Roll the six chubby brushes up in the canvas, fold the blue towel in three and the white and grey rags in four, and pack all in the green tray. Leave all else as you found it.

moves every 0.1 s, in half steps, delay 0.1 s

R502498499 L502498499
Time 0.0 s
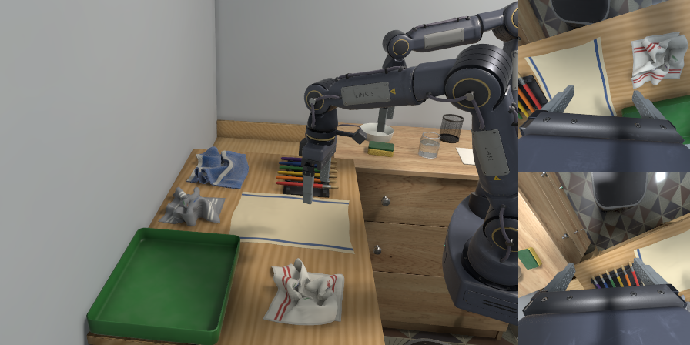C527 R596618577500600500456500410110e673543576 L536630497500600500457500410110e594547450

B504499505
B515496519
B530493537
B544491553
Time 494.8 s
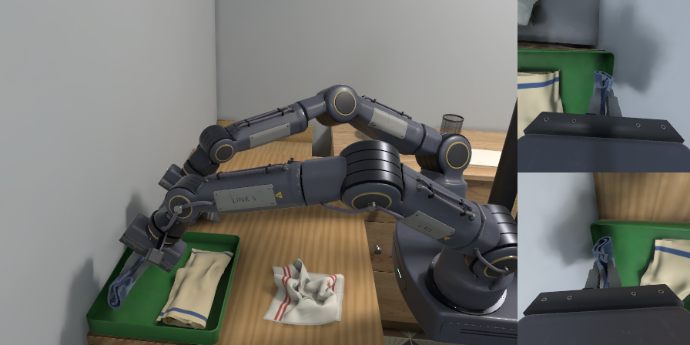C527 R444646485441579486581558488012e549587526 L437647437443582508419442512010e544577414

R486518504500500506500 L485514504502500506500
R487516506500500506500 L486516504500500506500
R489518505501500504500 L488516503500500506497
R495518504 L494518502
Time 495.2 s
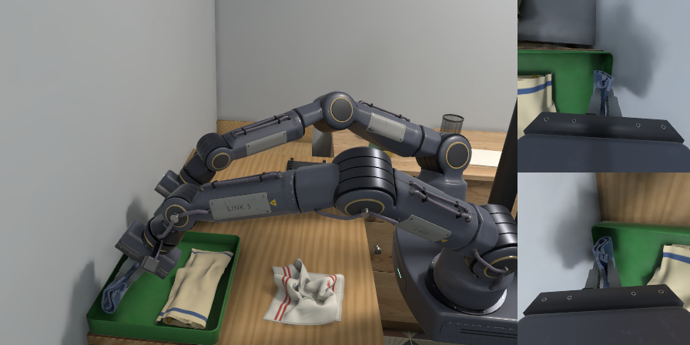C527 R440651486439578486579560488012e547592525 L433651438440580509421440512010e541581415

R502520501500500500500 L502520499500498500500
R510520499499500496500 L511522501499500496500
R515522500498500494500 L515520500498500494500
R516520500498500492500 L516520498498500492500
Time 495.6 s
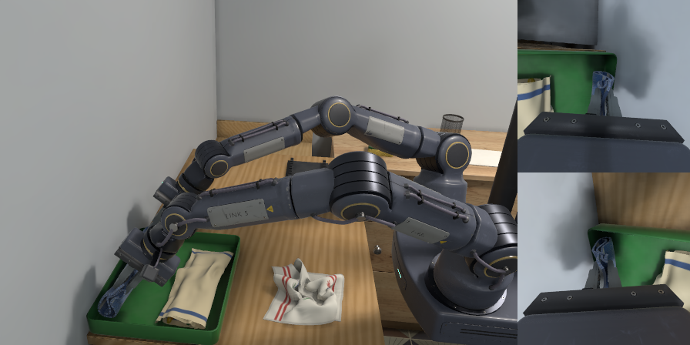C527 R440655486440578486580559488012e547594525 L433656438441580509421440512010e540582415

R518520499498500492500 L516520500499500490500
R518518499499500490500 L516518500499500490500
R518518499499500490500 L518518499499500490500
R517520502497500490500 L518520499497500490500
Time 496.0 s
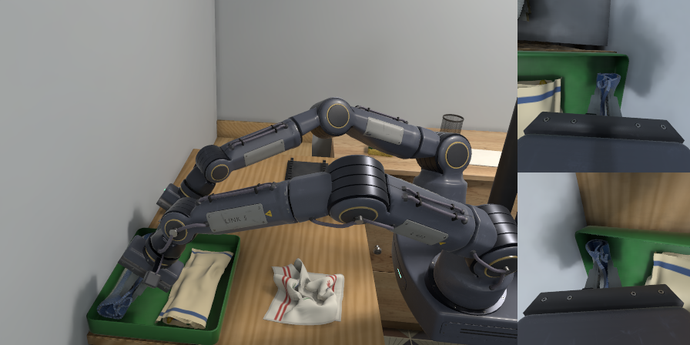C527 R443660485445582485583554488012e546595525 L436660437447584508417446512010e540584415

R517522502497498490500 L516522500497500490500
R515520502497498490500 L513518501497500490500
R513516501497500490500 L513514501499500490500
R508510500 L509510502
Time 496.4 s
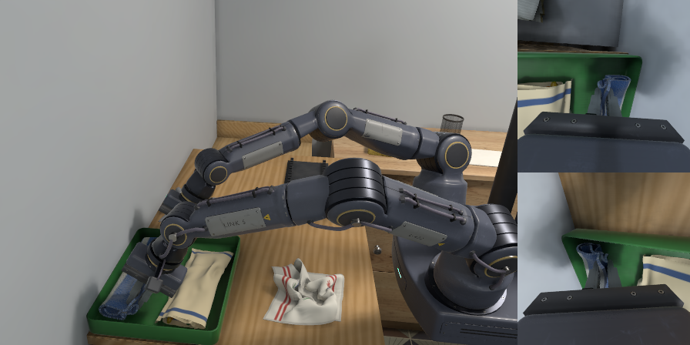C527 R446664485450585483587548488012e545597526 L439664437452588507413452513010e539585416

R506504500497500497500 L506506500499500496500
R506502500
hold
hold
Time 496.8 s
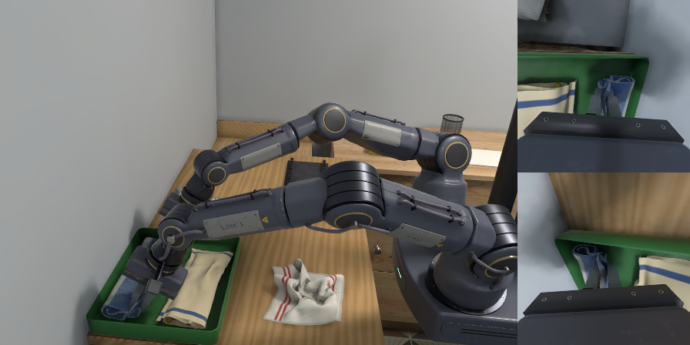C527 R447666485453586482588545487012e545598526 L440666437455589507412454513010e538586416

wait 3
R505498503 L504498501
R507498502501500498500 L506498500499500498500
R509498502 L510498499499500496500
R512498499499500496500 L512498499498500494500
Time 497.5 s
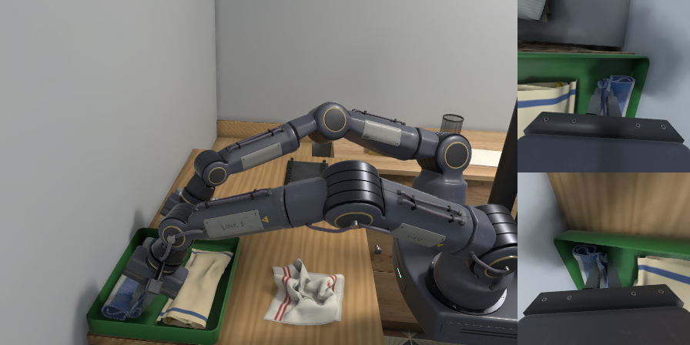C527 R447666485454587482588545487012e545598526 L440666437456589507412455513010e538586416

R515498500498500494500 L512498499498500494500
R513498501498500494500 L511498501499500496500
R509498502499500496500 L511498501499500496500
R509498502 L508498500
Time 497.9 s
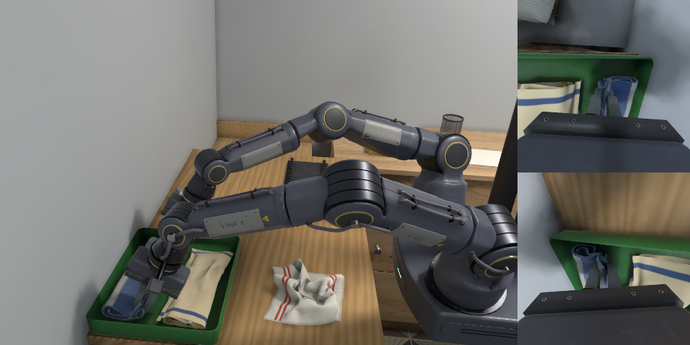C527 R449666484456588482590542487012e545598527 L442666437458591506410458513010e538586416

hold
hold
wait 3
R504498501499500498534 L504498501499500498537
R506498500501500496500 L506496500499500496500
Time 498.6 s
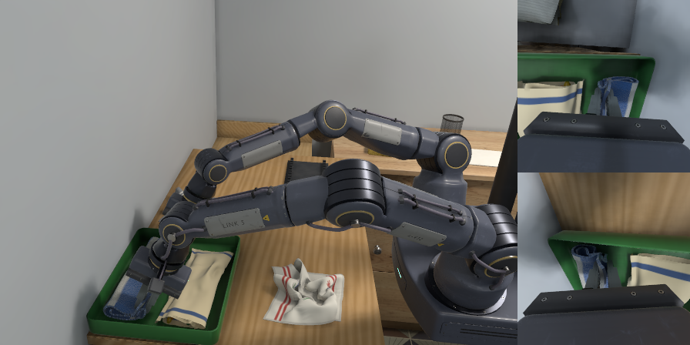C527 R450666484457588481590541487012e545597527 L443666436459591506410459514010e539585416

R509496502500500494500 L509494502500500494500
R511494501500500492500 L511494501500500492500
R513494501500502492500 L513494501498500492500
R514494498500502492500 L513494501498500492500
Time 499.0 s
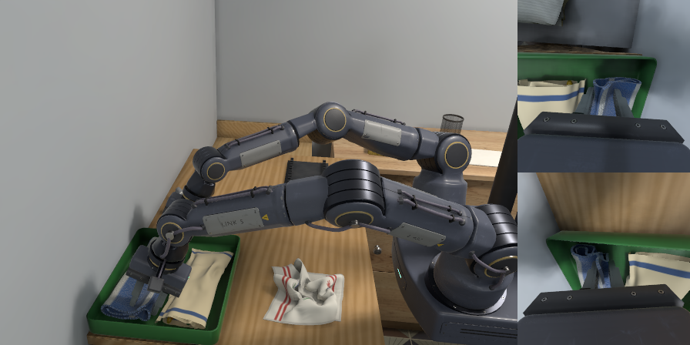C527 R451665484462590482592536487031e545599526 L444665436464593506408463514047e538586416

R510494499500500494500 L511494501498500492500
R506496500 L506496500
hold
R505498503
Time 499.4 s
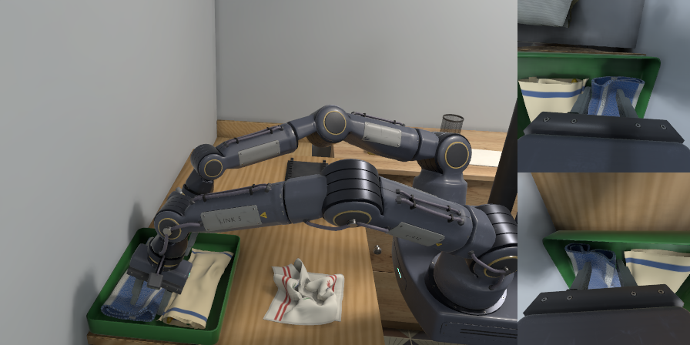C527 R452665484465592482593533487046e545599525 L445665436468595505407467514047e538586417

hold
hold
R504494501 L504494501
R504490501 L506490500
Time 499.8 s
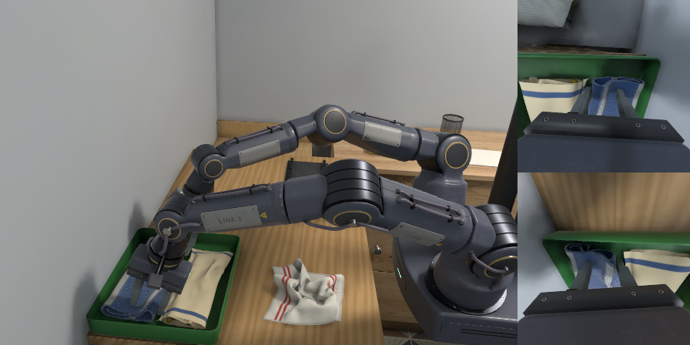C527 R452665484465592482593533486046e545599525 L445665436468595505407467514047e538586417

R509482502 L509482502501498502500
R511478501502500501500 L509478502
R515470500503500503500 L513468501501500504500
R515464500501502504500 L515464500
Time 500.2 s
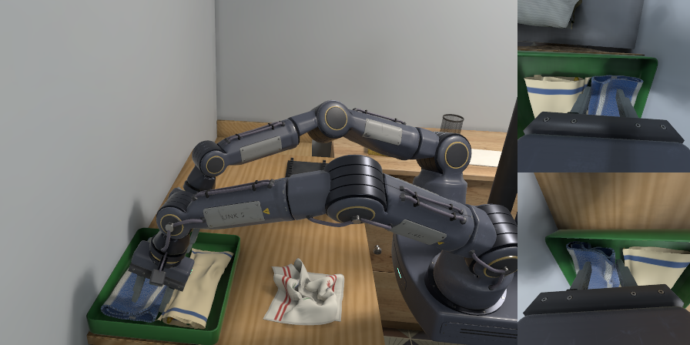C527 R453662484465592482593533487046e546596526 L446662436467594505407467513047e539583416

R515462502501502504500 L515462500501500504500
R515462500501500504500 L515462500501500504500
R514468498 L513466501
R513472501501500502500 L512472499499500502500
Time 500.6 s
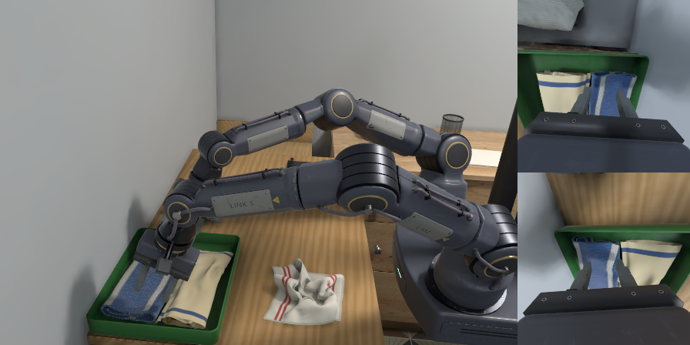C527 R456655484462591484592536486046e548589527 L449655436464593506408464513047e543578415

R509482502 L509482502
R504486501501500502500 L506486500501500502500
R504494501
hold
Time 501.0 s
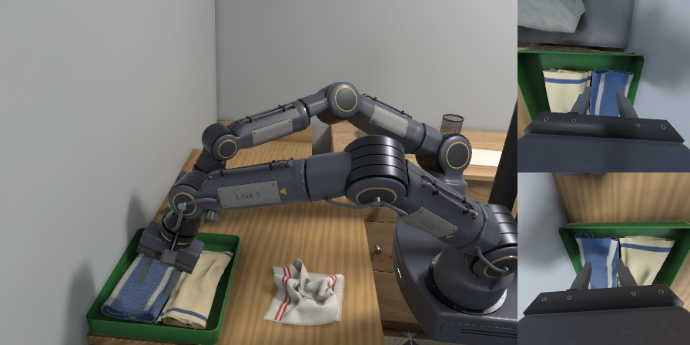C527 R457650483461591484592537487046e550585528 L450651435463593506408463513047e546574414

hold
hold
R510498499499500498492 L509496502499500498492
R520496499501500498500 L519496503499500496500
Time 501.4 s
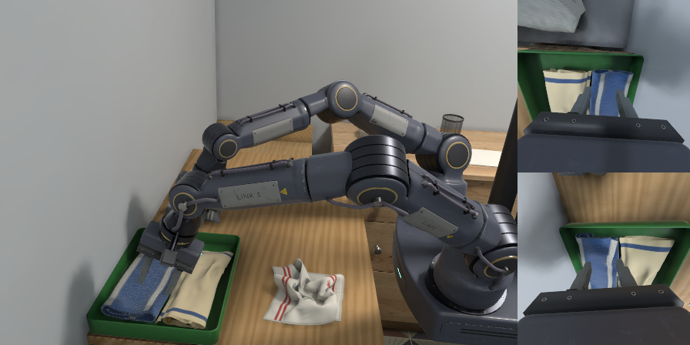C527 R458650483461591484592537487046e550585528 L451651435463593506408463513047e546574414

R536492496502502493500 L536494505498500494500
R550490495501502489500 L553490504497500490500
R566490490503502487500 L568488504499500488492
R577490487502500485500 L578488506498500486500
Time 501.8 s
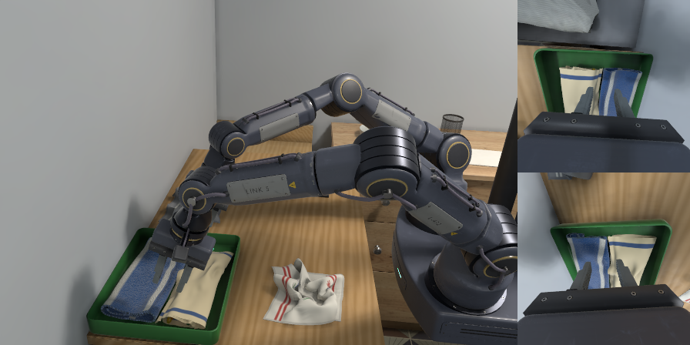C527 R465649482466593486594532486046e552580528 L459649436468595504406468514032e549571413

R584490488504500482500 L585490506498500484500
R582492490504502482500 L585490508497500482500
R580498489504502482492 L583498507497500482500
R581506486504500482500 L585504506500500484500
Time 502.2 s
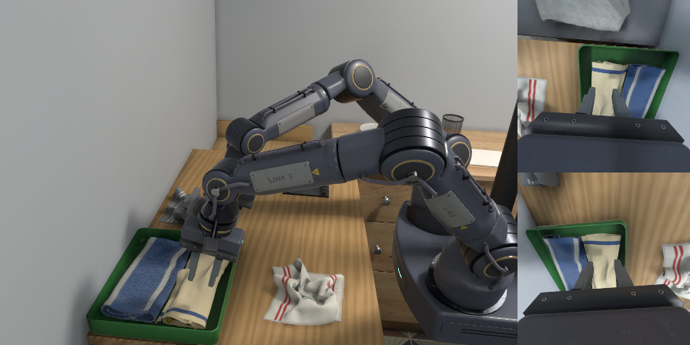C527 R484648479478597488597520486030e559571529 L478648437481598503403480514031e558561411

R582514488504500482500 L584512504500500484497e527484484
R580518489504500484500 L582518503500500484500
R579524487502500485500 L582524503502502485500
R574526488502502485500 L576526504502500485500
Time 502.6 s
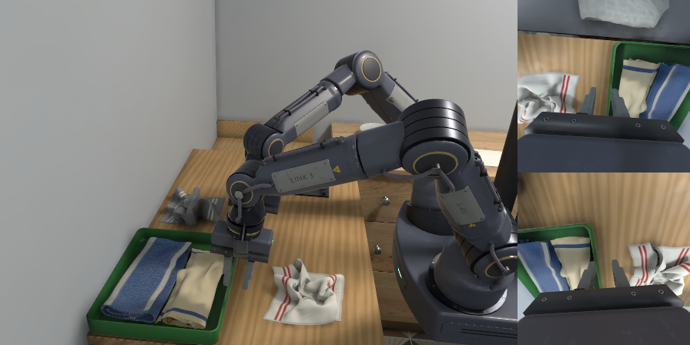C527 R498651476488599491598511486030e561567529 L492651437490600503401490514028e563559409

R568524490503500487497 L569522504501500487500
R556518493503500489500 L557518503499500490500
R542512495502500491497 L542512501500500492500
R527508499 L527508501500500494500
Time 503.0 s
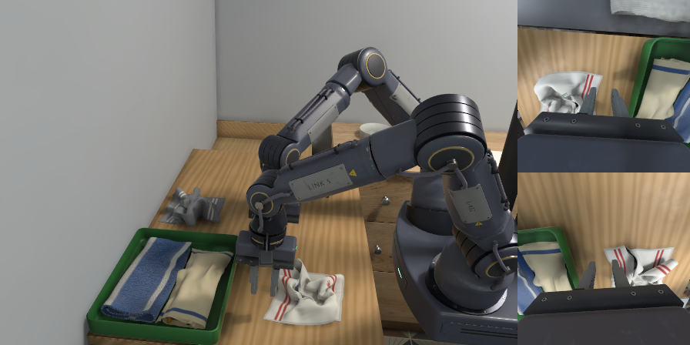C527 R511656473497600493599502486030e563565529 L506656437499600503401498514028e567556407

R511502501501500498497
hold
hold
R502500501
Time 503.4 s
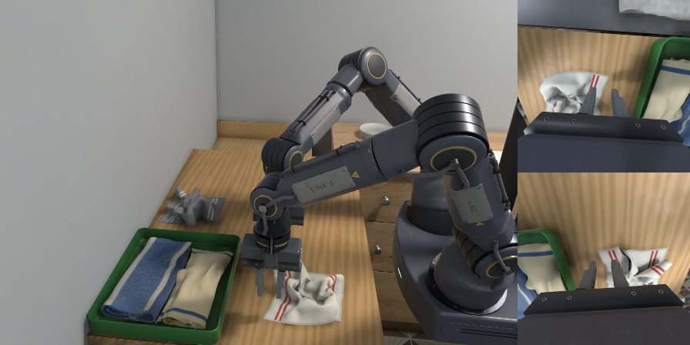C527 R513657473499600493599500486027e563565528 L508657437501600503401500514028e568556407

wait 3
R502502501500498500500 L504502501500504500500
R502508501500496500500 L504508501500508500500
R504518501504492499500 L506518498498512501500
R506526500506486500500 L508526498496518501500
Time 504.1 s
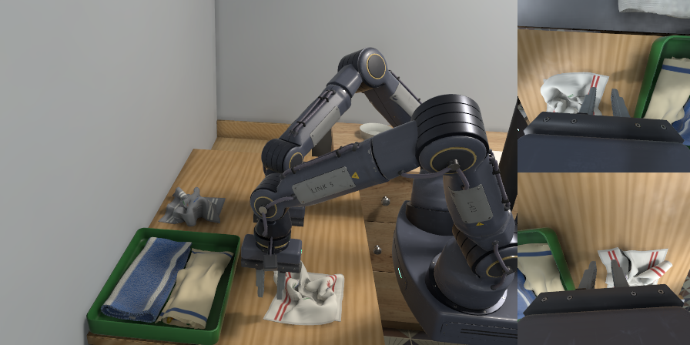C527 R513658473499600493599500487027e563565528 L508658437501600503401500517028e567556407

R508534500506482500500 L509534495496524501500
R508538500506482500500 L509538495496526501500
R506532500506488500500 L507532496496518501500
R504522501504494501500 L506522498499510502500
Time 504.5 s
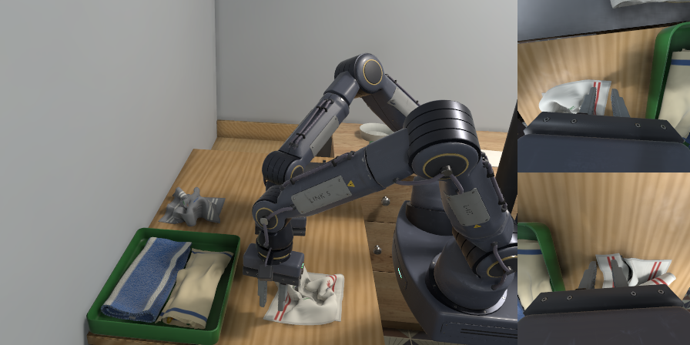C527 R514666473500600499600500500027e560569524 L509666436501600500406501534028e564559407

R504514501 L506514500
R504512501 L504512501
R502510501 L502510499
R501510502 L501508502
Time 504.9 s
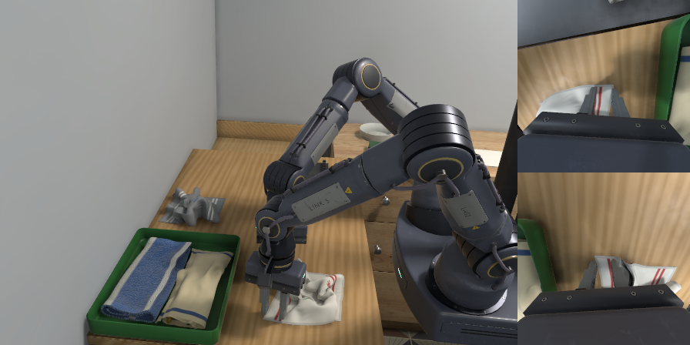C527 R515669473500600500600500501027e560570523 L510669435500600500407500536028e563560406

R502506501 L502504501
R502504501 L502502501
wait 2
R502506501500500500497 L502500501500500500497
hold
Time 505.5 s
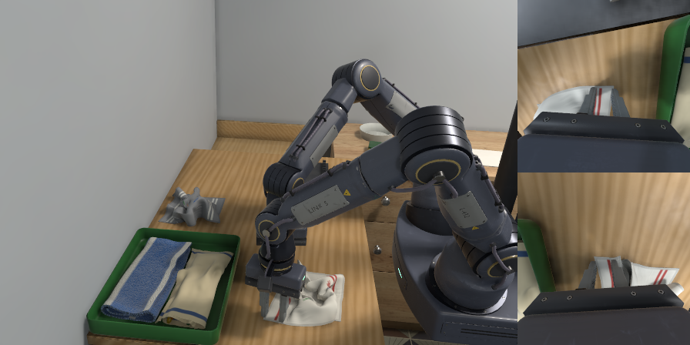C527 R515670473500600500600500501027e559571523 L510670435500600500407500536028e562560406

hold
hold
R501504502501500502497 L501500502500500500497
hold
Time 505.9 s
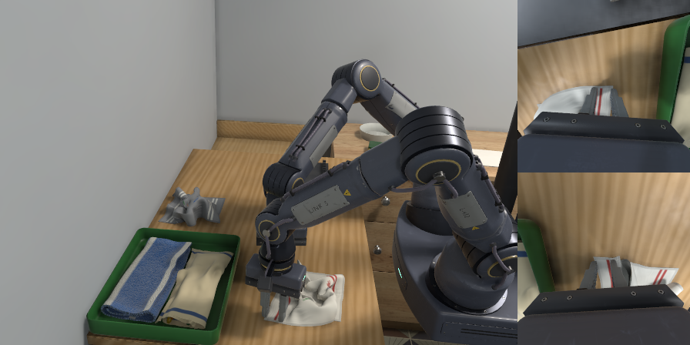C527 R515670473500600500600500501024e559571523 L510670435500600500407500536025e562560406

R501504502500500500497 L501500502500500500497
hold
R501504502501500502497 L502500501500500500497
hold
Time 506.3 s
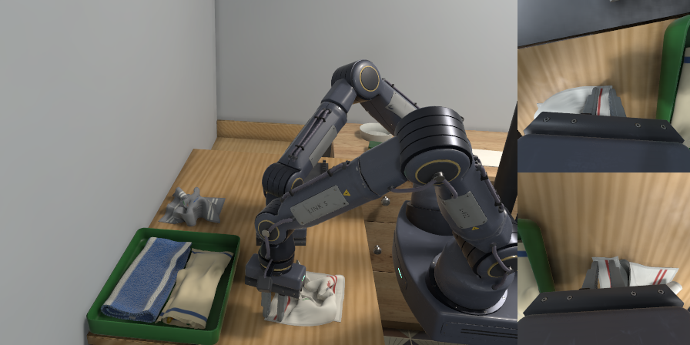C527 R515670473501600500600499501016e559571523 L510670435500600500407500536017e562560406

R501504502499500502497 L502500501500500500497
hold
R502504501500500500497 L501500502500500500497
hold
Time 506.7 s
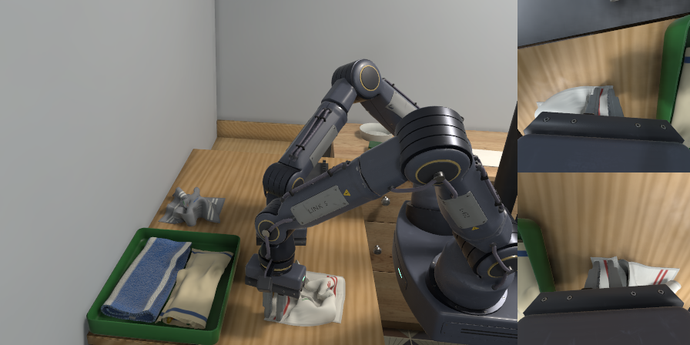C527 R515670473500600499600500501011e559571524 L510670435500600500407500536012e562560406

R501504502501500502497 L502500501500500500497
hold
R501504504500500500497 L502500501500500500497
R501504504500500500500
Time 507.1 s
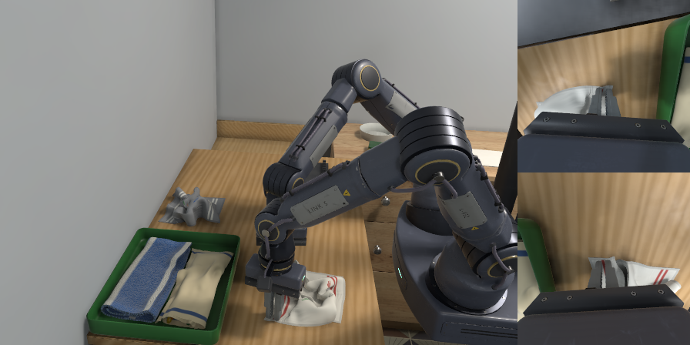C527 R515670473500600500600500501006e559571523 L510670435500600500407500536007e562560406

hold
R502504501
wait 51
R501504502 L501500502
R499504502 L498500501
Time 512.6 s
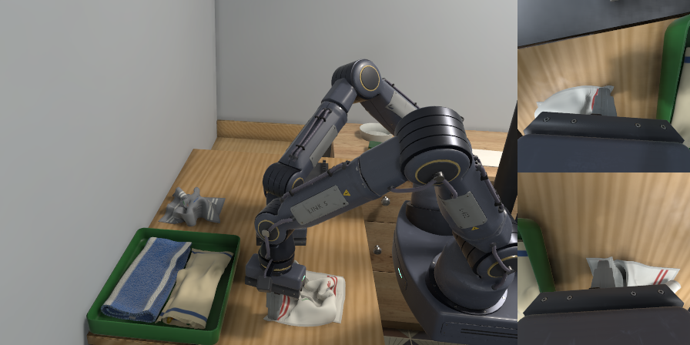C527 R515670473500600500600500501000e559571523 L510670435500600500407500536000e562560406

R495504504500502500500 L496500501500498500500
R491504505 L494500502500496500500
R487504506500504500500 L490500503498494501500
R483504507501504502500 L490500501498494501500
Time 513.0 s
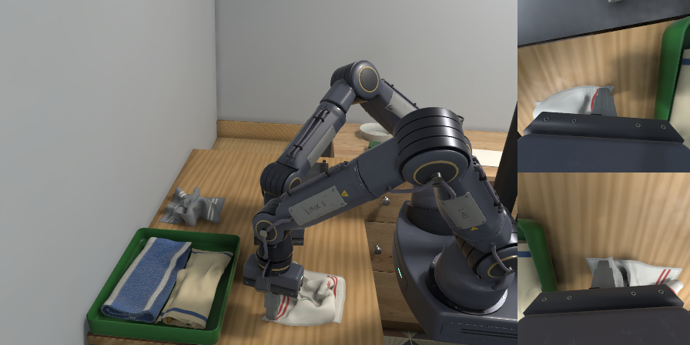C527 R513670473500600499600500500000e558572523 L508670435500600500406500534000e561561407

R483504507501504502500 L490500501500494500500
R484504509500504500500 L490500501500494500500
R486504508500504500500 L490500503500494500500
R488504508 L492500502500494500500
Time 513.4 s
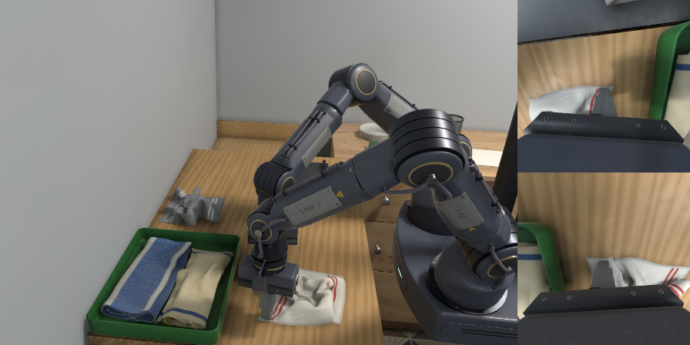C527 R510670474500600499600500497000e558573523 L506670435500600500405500530000e560562407

R491504505501502502500 L494500502
R495504504
hold
hold
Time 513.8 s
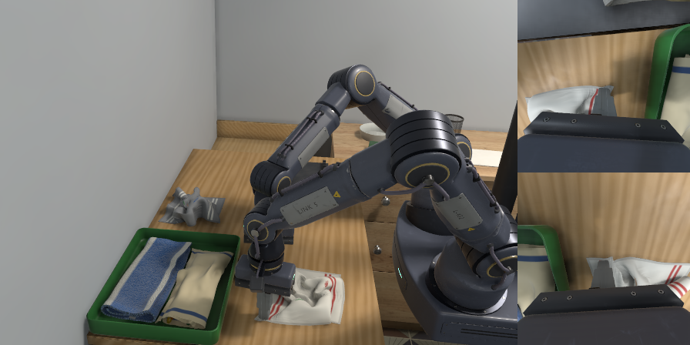C527 R508670474500600499600500496000e557574523 L505670435501600500404501528000e559562408

hold
R501502504 L501498502
R501498504 L501494502
R501494502 L501490502
R499490502 L502486501
R497486503 L502486501
R497486503 L502486501
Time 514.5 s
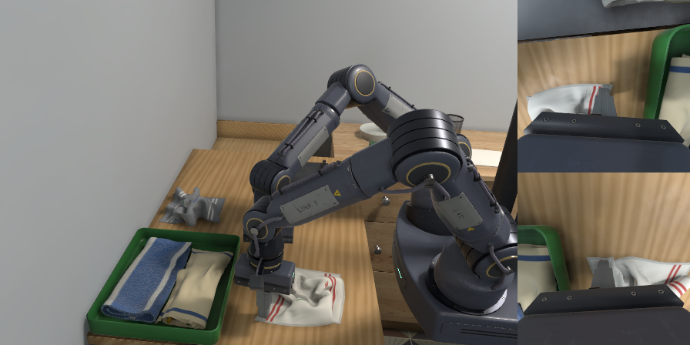C527 R507669474500600500600500496000e557574523 L505669435501600500404500528000e560562407

R497488503 L502488501
R496492501 L502492501
L502496501
R501498502 L501496502
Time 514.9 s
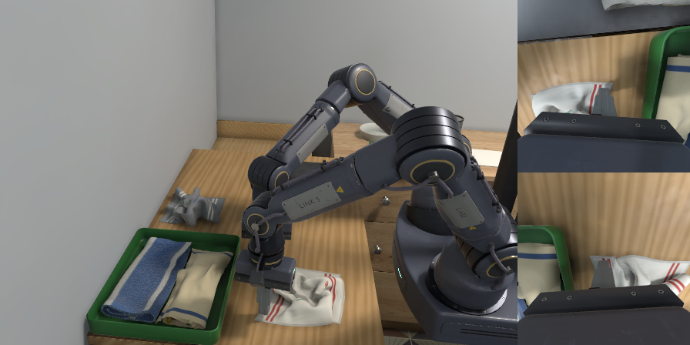C527 R506667475500600500600500496000e557573524 L505667435501600500404500528000e561561407

hold
hold
hold
L502498501501500502540
R500502500 L504498501501500502540
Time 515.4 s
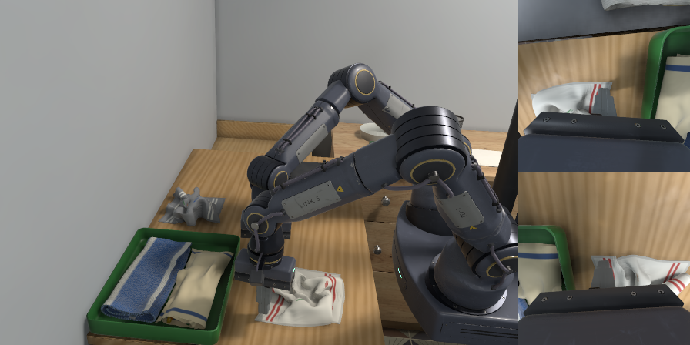C527 R506667475500600500600500496000e557573524 L505666435500600500404500528000e561561407

R498506501 L504498501500500500540
R496508501 L504498501500502500540
R494510502 L507498502500504500527
R494510502 L509496502
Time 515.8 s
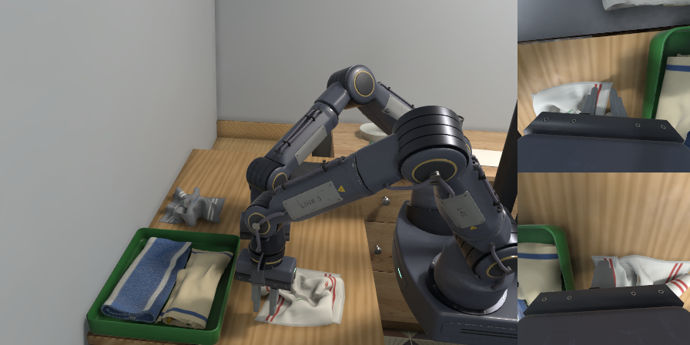C527 R505668475500600500600500496000e556575523 L505666435500600501404500529037e562560407

R492510502 L506496500498504501500
R491508505 L506498500
R489506507 L507500502500502500500
R490502509 L505500503500502500500
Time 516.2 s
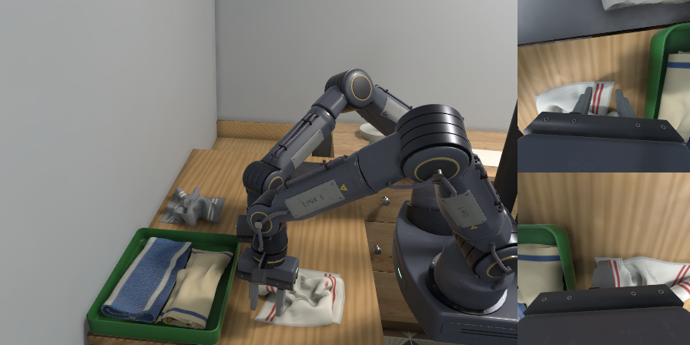C527 R503670475500600500600500496000e555577523 L506666435500600500405500531042e562560407

R489502511 L504500501
R489502511 L504500501500502500500
R487502512 L506498500500502500500
R487502512 L504500501500504500500
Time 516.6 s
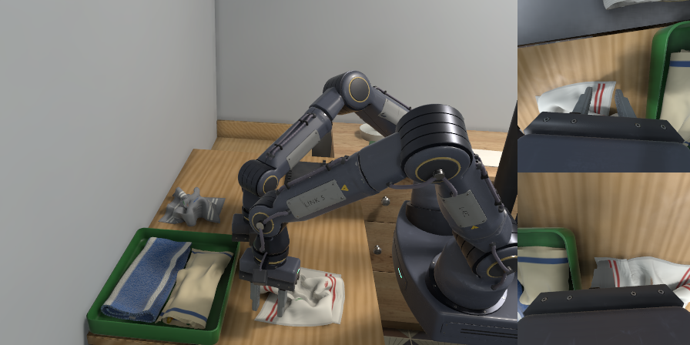C527 R501670476500600499600500496000e554578523 L507666435500600500405500533042e563560407

R489500513 L504502501
R492498510 L504504501
R496492507 L504508501
R501486502 L504512501
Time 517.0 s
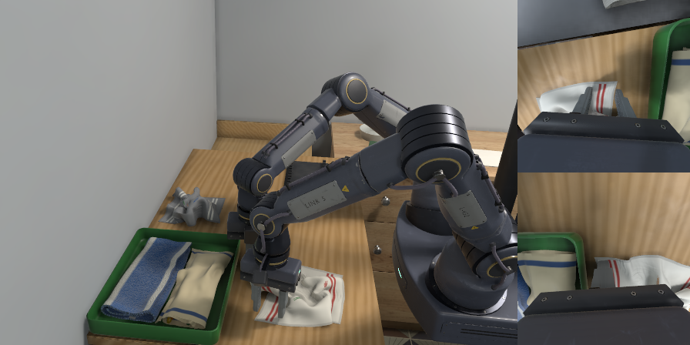C527 R498670478500600500600500496000e554579524 L508667435500600500406500534042e563560407

R502482501 L502512501
R502484501 L502510501
R502488501 L502506501
L502504501
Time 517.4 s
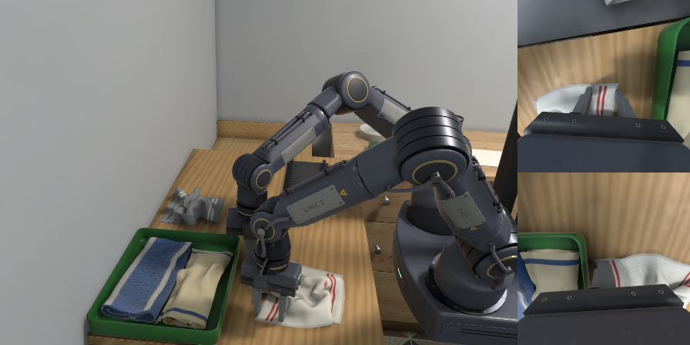C527 R498667478500600500600500496000e554578524 L508670435500600500406500534042e561561407

hold
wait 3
R502498501500500500540
R504498501500498500540
R506496500500496500540 L502498501500502500500
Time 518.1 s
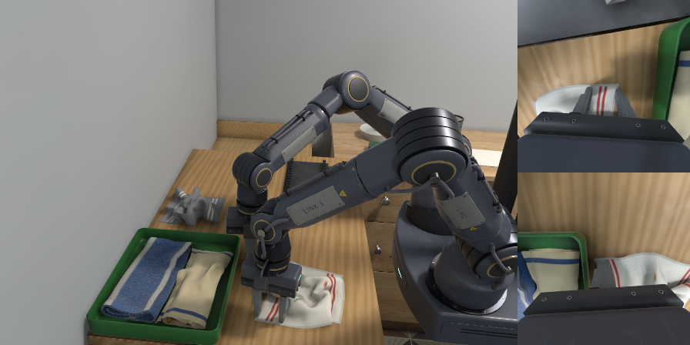C527 R498667478500600500600500496000e554578524 L508670435500600500406500534042e561561407

R508496500500494500534 L502496501
R512496499500492500500 L502494501500502500500
R514498496500492500500 L502492501
R512498497500492500500 L502494501500502500500
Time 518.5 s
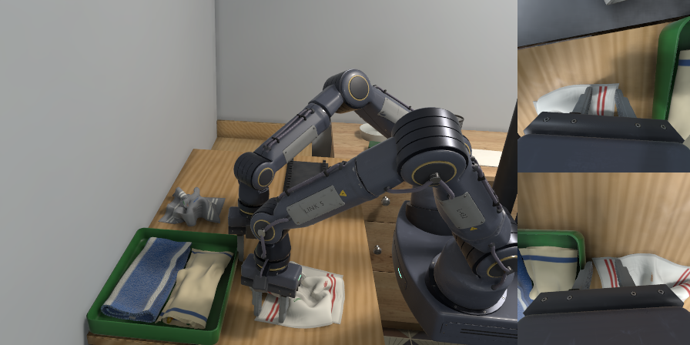C527 R499666478500600500600500500042e555577525 L508670435500600500406500535042e561561407

R512500499500492500500 L504494499
R511502501500492500500 L504496499500504500500
R508504500500492500500 L506498500
R506506500
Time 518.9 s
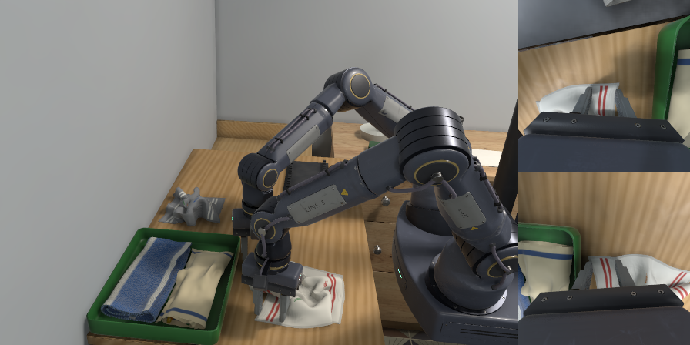C527 R502667477500600500600500507042e555576525 L508669435500600500407500537042e562560406

R504510501 L504502501
R502510501
R502510501 L502504501
R502508501
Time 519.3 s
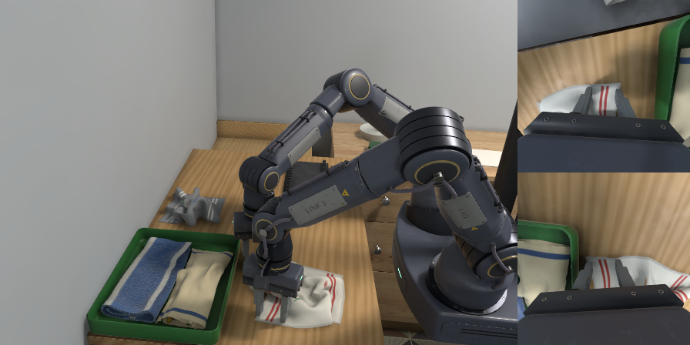C527 R502669477500600500600500508042e555577525 L509670435500600500407500538042e562561406

R502508501 L502502501
R502506501
L502502501
hold
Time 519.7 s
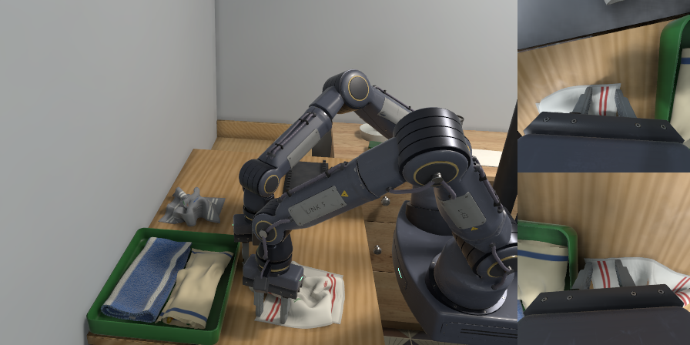C527 R502670477500600500600500508042e554577525 L509670435500600500407500538042e562561406

hold
hold
R502504501500500500497 L502500501500500500497
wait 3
R502504501500500500497 L502500501500500500497
hold
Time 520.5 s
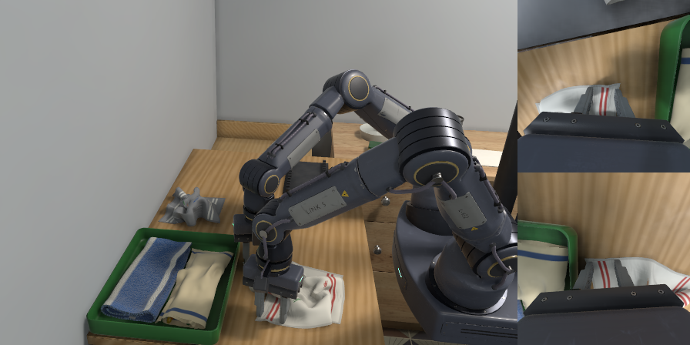C527 R502670477500600500600500508037e554577524 L509670435500600500407500538037e562561406

R503504503500500500497 L502500501500500500497
hold
R502504501500500500497 L501500502500500500497
hold
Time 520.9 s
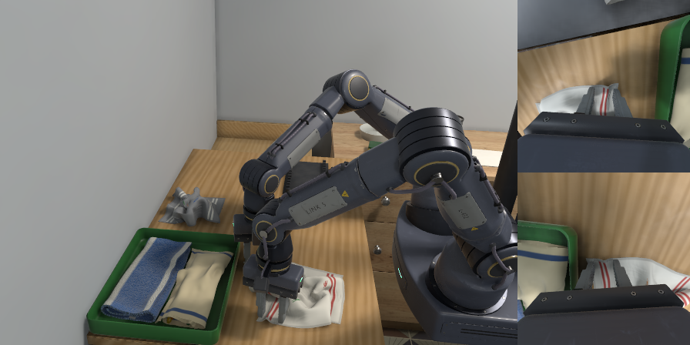C527 R502670477500600500600500508032e554577525 L509670435500600500407500538031e562561406

R502504501500500500497 L502500501500500500497
hold
R503504503500500500497 L502500499500500500497
hold
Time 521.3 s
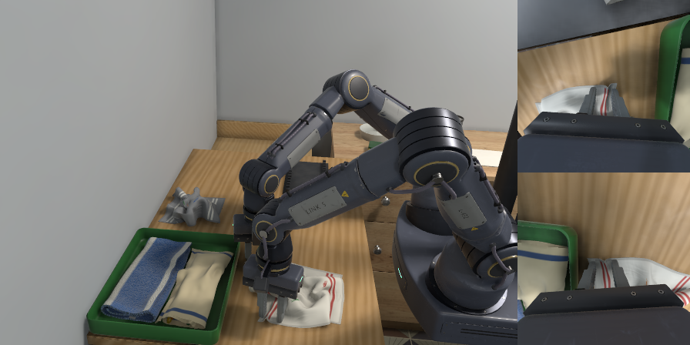C527 R502670477500600500600500508029e554577525 L509670435500600500407500538028e562561406

R502504501500500500497 L502500501500500500497
hold
R502504501500500500497 L501500502498500501497
hold
